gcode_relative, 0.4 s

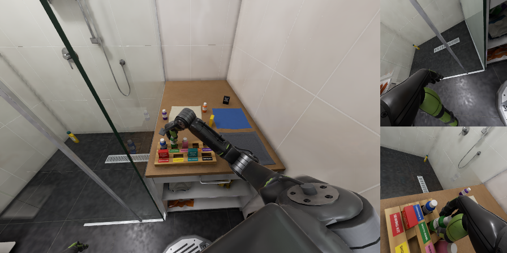R 553 -163 914, -1 0 -100, 97 24 -1, 26, tips 16 25 124, 22 64 125, 4 66 126, -13 59 122, -28 61 109. L 281 321 723, -17 0 -98, -98 0 17, 96, tips 15 12 123, 21 -106 124, 4 -106 125, -13 -107 122, -28 -104 102. Base. Head -27 42. Camera 96 -37 1421, 66 -34 -67, -45 -89 0

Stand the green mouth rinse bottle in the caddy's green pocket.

T1 G91 G1 X-0.2 Y0.2 Z-3.4 A0.0 B0.0 C0.0 S10.4
